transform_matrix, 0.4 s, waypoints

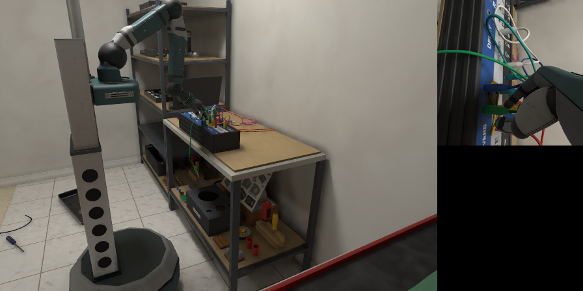R 495 47 934, 43 -38 -82, 72 69 5, 8, tips 15 31 124, 15 64 126, 6 44 75. Base. Camera -73 -1338 1339, 40 85 -35, 91 -42 0
matrix: -0.545 0.721 0.429 0.495 0.612 0.691 -0.384 0.047 -0.573 0.053 -0.818 0.934; gripper: 0.008; thumb: 0.015 0.031 0.124; index: 0.015 0.064 0.126; middle: 0.006 0.044 0.075
base: 0.000 0.000 0.000

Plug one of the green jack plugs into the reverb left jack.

matrix: -0.553 0.715 0.429 0.495 0.607 0.698 -0.381 0.046 -0.571 0.050 -0.819 0.933; gripper: 0.009
